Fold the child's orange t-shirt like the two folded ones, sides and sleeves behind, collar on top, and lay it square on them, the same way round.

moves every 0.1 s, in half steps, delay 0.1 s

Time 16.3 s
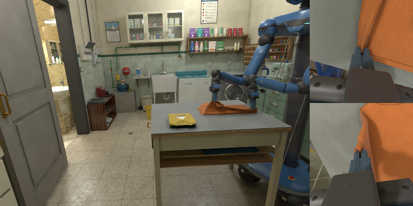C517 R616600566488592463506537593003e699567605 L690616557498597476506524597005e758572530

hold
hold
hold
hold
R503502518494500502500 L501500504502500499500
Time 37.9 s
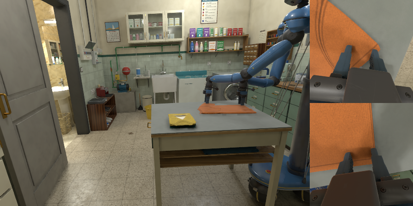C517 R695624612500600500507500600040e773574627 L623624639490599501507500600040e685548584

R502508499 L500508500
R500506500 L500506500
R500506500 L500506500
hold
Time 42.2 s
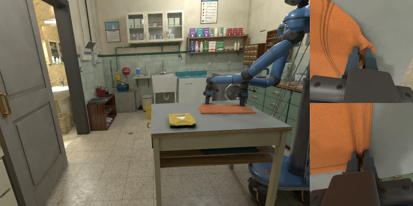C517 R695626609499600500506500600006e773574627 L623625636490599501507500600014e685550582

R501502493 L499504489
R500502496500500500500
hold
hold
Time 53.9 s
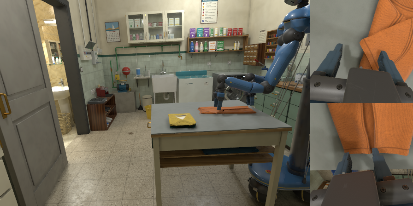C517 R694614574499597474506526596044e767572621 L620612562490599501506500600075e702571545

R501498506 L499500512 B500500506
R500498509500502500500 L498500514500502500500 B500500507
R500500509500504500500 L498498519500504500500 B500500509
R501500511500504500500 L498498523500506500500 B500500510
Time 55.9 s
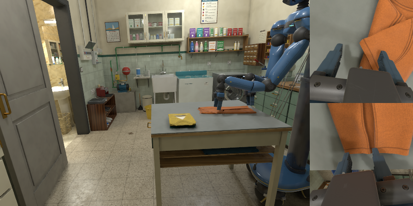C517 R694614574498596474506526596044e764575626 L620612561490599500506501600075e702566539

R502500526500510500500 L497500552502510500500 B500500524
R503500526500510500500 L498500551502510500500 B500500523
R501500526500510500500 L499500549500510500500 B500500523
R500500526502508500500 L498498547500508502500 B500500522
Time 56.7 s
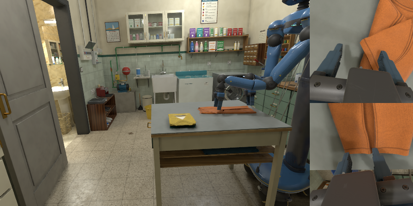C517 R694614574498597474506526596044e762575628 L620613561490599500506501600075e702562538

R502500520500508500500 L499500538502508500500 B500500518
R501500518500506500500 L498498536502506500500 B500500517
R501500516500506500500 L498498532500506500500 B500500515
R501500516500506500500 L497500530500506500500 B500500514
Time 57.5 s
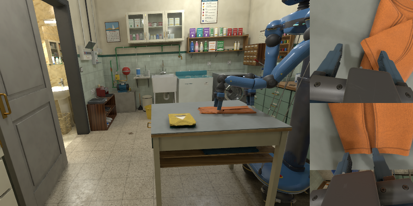C517 R694614574498596474506526596044e762575630 L620613561490599500506500600075e702559537

R502500506500502500500 L500498512 B500500506
R502500504 L500498508 B500500504
L500500506500502500500
R500500502
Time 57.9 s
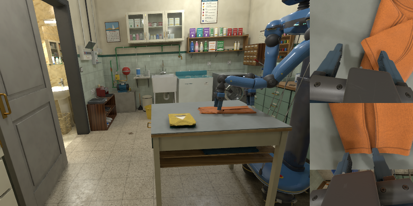C517 R694614574498596474506526596044e761575630 L620612561490599500506500600075e702558537

hold
hold
hold
R502500506502494502496 L500500500500506500480
R502498512502486504500 L500500500500514500500
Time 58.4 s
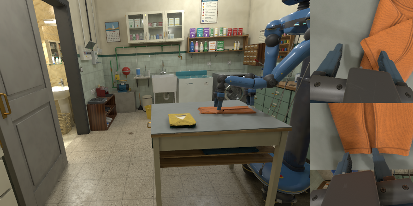C517 R694614574498597474505526596044e762575630 L620613561490599501507500600075e702558537

R502498514502482506500 L498500500500518500500
R502498516504480506500 L498502500502520502500
R502498518504478506500 L498502498502522502500
R502498520504476506500 L498502498500524500500
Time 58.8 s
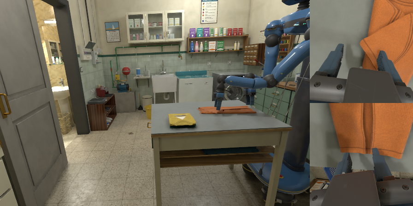C517 R694613578498597476490524597044e763575631 L620613561489599503521500598057e702558536

R502500520506474506500 L498502500500526500500
R504500522506474508500 L498502500502528502500
R504498524506472508500 L498502500502530502500
R504498524506470508500 L498500500502530500500
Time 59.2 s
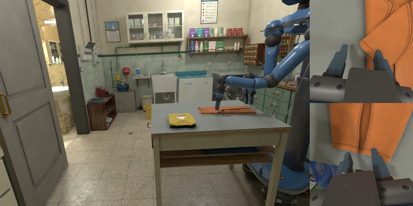C517 R695613583497598479467519593040e765575632 L619614561490599506544499590055e702558535

R502498524506470510500 L496500500502532500500
R502498526506470510500 L496502500502532502500
R504498526506468508500 L498504498500532502500
R504498526506466508500 L498504498500534502500
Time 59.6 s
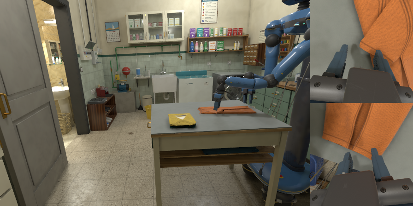C517 R695613589495598482445512583040e768575633 L618614561491599509564499577055e701558535

R502498526506468510500 L498502500502534500500
R504498528506468510500 L498502500502534500500
R504498526506468510500 L498502498502534502500
R502496526506468510500 L498502500502532502500
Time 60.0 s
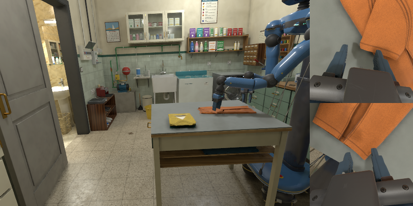C517 R696613594492598484428505569040e772574634 L618615560493599512580498560055e699557534

R502498526506468508500 L498502500500532502500
R502498526506468508500 L498502498500532500500
R502498524506468508500 L498502498502532500500
R504498524506470508500 L498500500502532502500
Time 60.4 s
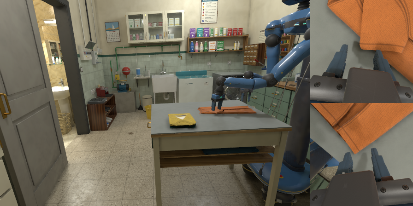C517 R696612600489598486411496546040e776574635 L617615560496599515594499535055e697555534

R504498522506472510500 L500502500502530502500
R502498522506472510500 L500502498500528500500
R502498522506474508500 L498500498500526500500
R502498520504476506500 L498500500502524502500
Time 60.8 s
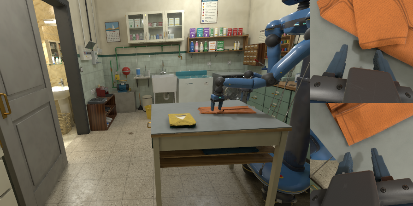C517 R696612604485598487405489528040e780573635 L617616560498599516599499516055e696554534

R502498518504478506500 L498502500502522502500
R502498516504480506500 L500502500500522500500
R502498514504482506500 L500500500500520500500
R502498512504484504500 L500500500500516500500
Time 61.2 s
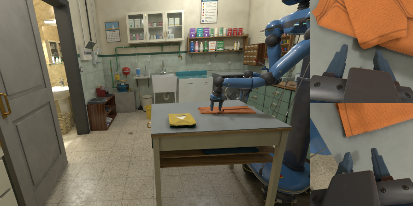C517 R697611608483598487402484512040e783572634 L617616560501599517600500499055e694553533

L500500498500508500500
R500500502
R500500500500500500500 L500500500
hold
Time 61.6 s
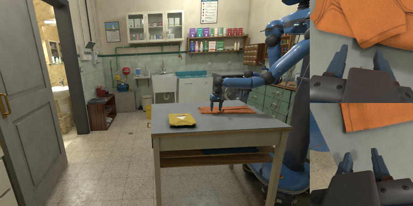C517 R697611610482598487402483506040e783572634 L616616560501599517600500494055e694552533

L500500500502500500500
L504506502504500500500
L510514504506500500500
L512516506510500500500
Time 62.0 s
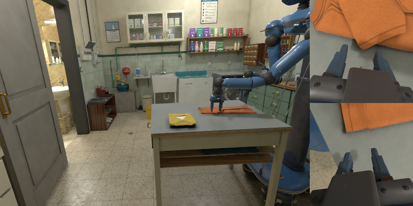C517 R697611610482598487402483507040e783572634 L617618560501598520600500494055e695553533

L510516506510500500500
L506518504
L502518502
R500500500 L500516502
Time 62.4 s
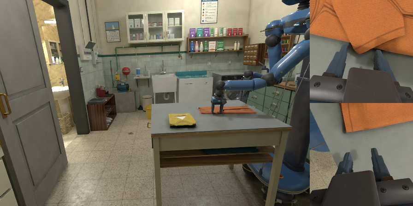C517 R697611610482598487402483507040e783572634 L619622561501597524600500493055e696554532

L502516502
L500510502
hold
hold
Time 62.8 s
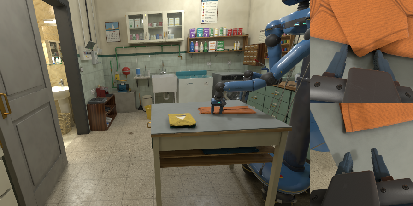C517 R697611610482598487402483507040e783572634 L619624562501597524600500493055e695554532

hold
L500500500500500500490
L500500500500500500490
L500500500500500500490
hold
L500498500500500500490
L500498500500500500490
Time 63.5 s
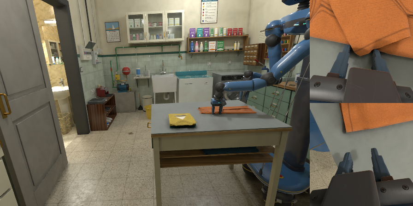C517 R697611610482598487402483507040e783572634 L619624562502597524600500493043e695554532

L500500500500500500490
L502500500500500500490
hold
hold
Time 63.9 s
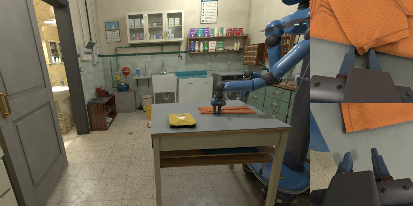C517 R697611610482598487402483507040e783572634 L619624562501597524600500493025e695554532

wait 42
L500500500500500500490
L500500500500500500490
L500498500500500500490
L500498498500500500490
L500500498500500500492
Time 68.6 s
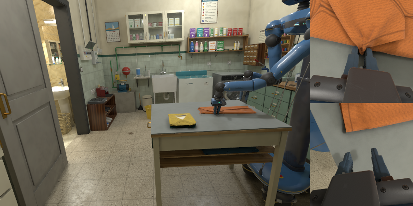C517 R697611610482598487402483507040e783572634 L619624562502597524600500493011e695554532

L500500500500500500494
hold
hold
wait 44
L500488500502500500500
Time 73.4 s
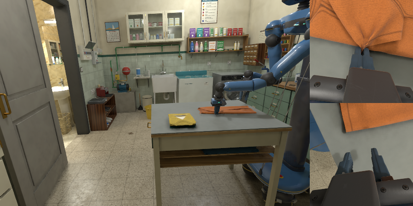C517 R697611610482598487402483507040e783572634 L619624562502597524600500493004e695554532

L500474502504500500500
L502466504504500500500
L502462508504500498500
L500458514506500498500
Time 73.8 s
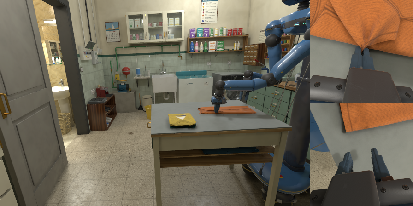C517 R697611610482598487402483507040e783572634 L619618562502596526600500493004e696555532

L500456518506500500500
L502458522506500500500
L504460526
L502460530504500500500
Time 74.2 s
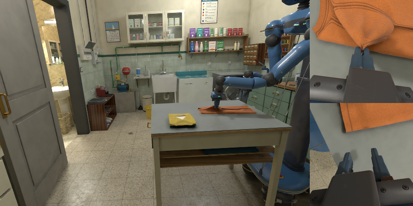C517 R697611610482598487402483507040e783572634 L619608567502595531600500494004e696555533

L501466532506500500500
L502480520
L502494506
hold
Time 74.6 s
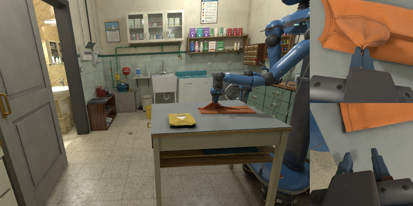C517 R697611610482598487402483507040e783572634 L619603572502594533600500493004e696554534

hold
hold
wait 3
L502486518502500498500
L503472536
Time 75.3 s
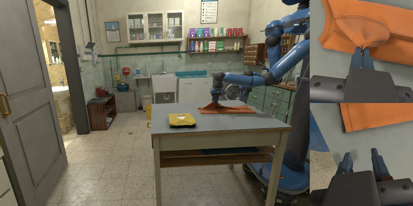C517 R697611609482598487402483507040e783572634 L620602574503594534600500494004e696554535

L503468544504500500500
L503472548
L503476550504500500500
L505478550
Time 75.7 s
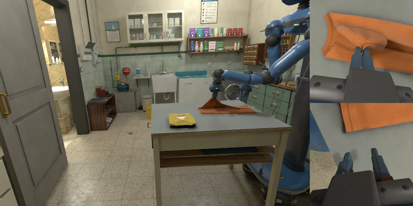C517 R697611610482598487402483507040e783572634 L620596584502593536600500494004e694552539

L505482552502500500500
L505486554502500500500
L505488556
L505492556502500500500
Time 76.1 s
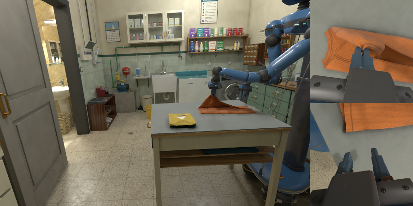C517 R697611610482598487402483507040e783572634 L621593595502593537600500494004e693549545

L503496552
L503498546
L503500536
L502500526
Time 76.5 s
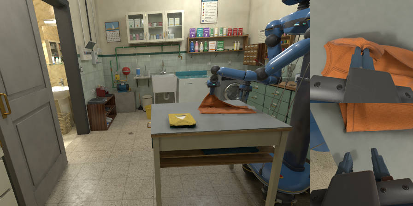C517 R697611610482598487402483507040e783572634 L622593605502593537600500494004e692546550

L502500514
hold
hold
hold
hold
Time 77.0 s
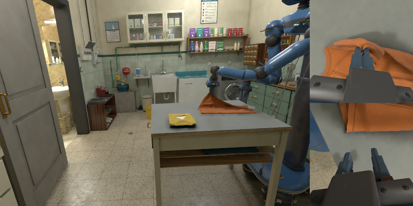C517 R697611610482598487402483507040e783572634 L622593607502593538600500494004e692545551

L500500502
L500508510
L502514520
L502518520
L502520512
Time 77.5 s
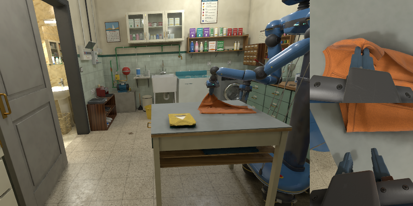C517 R697611610482598487402483507040e783572634 L622595610502593538600500494004e692544552

L500518500
L500512490
L498504478
L499500468
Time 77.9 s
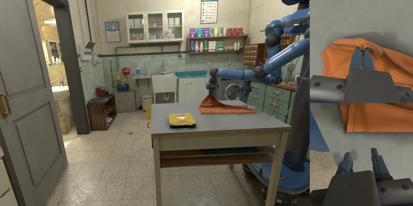C517 R697611610482598487402483507040e783572634 L622599609502593538600500494004e692545551

L497498458
L497500452
L497504450498500500500
L497508450
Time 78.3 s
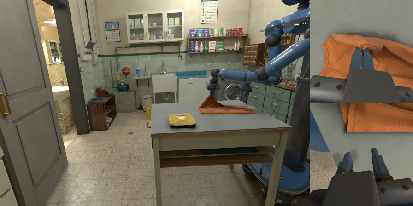C517 R697611610482598487402483507040e783572634 L621598600502593538600500494004e694549546

L497510452
L497512452498500500500
L497516454496500500500
L497516456496500500500
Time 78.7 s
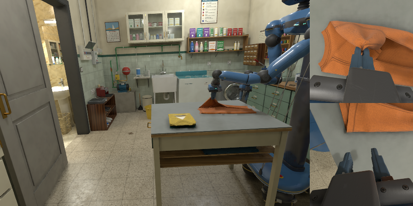C517 R697611610482598487402483507040e783572634 L621601589502593536600500494004e695551541

L497518460496500500500
L497522460496500500500
L499526464496500500500
L499526466496500500500
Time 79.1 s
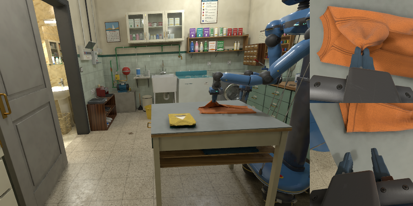C517 R697611610482598487402483507040e783572634 L620606580502594533600500493004e695553538

L498528470496500502500
L498528474494500502500
L498530476494500500500
L498532480494500500500
